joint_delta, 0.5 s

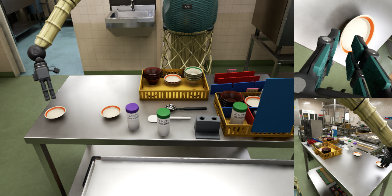R joints 104 38 6 52 25 -44 -4, 929 -634 76, 42 33 -85, 65 54 53, 23. Torso joints 756. Base. Camera 1756 103 697, -80 -21 -56, -22 97 -4

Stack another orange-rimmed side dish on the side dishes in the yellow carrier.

R469490514474507500502500 B500500500
